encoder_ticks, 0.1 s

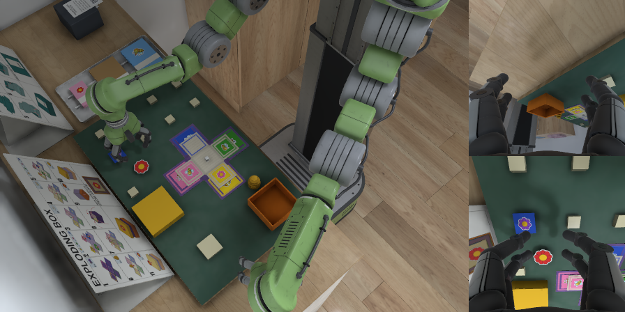R joints -1 20 20 66 51 -135 -129, 576 -188 925, -1 1 -100, -100 0 1, 50, tips 18 -33 147, 18 33 146, -18 33 146, -18 -34 146. L joints 22 22 49 20 130 147 -125, 510 332 953, -29 -29 -91, 71 -71 0, 124, tips 18 70 147, 18 -70 147, -18 -70 147, -18 70 147. Torso joints 808. Base. Camera 727 509 2085, -27 -37 -89, -77 64 -3
2040,2275,2271,2803,2628,512,581,50,18,-33,147,18,33,146,-18,33,146,-18,-34,146,2304,2303,2600,2270,3532,3723,627,124,18,70,147,18,-70,147,-18,-70,147,-18,70,147,808,0,0,2048

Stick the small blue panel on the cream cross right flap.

2068,2372,2213,2727,2573,589,500,50,18,-33,147,18,33,146,-18,33,146,-18,-34,146,2304,2301,2603,2269,3531,3724,625,124,18,70,147,18,-70,147,-18,-70,147,-18,69,147,808,0,0,2048
